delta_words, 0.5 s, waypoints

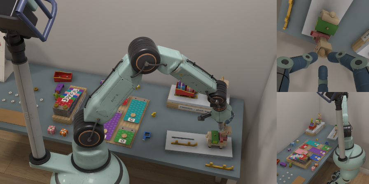R 370 1152 983, 28 94 18, 21 -24 95, 21, tips 0 -19 146, 16 9 146, -16 9 147. Base. Camera 1354, 0 70 72, 100 1 0

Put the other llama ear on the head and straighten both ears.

R left 1 down 1 near 2 tipaway 2 cw 3 tipright 1 close 1t500501500i499500500m500500500
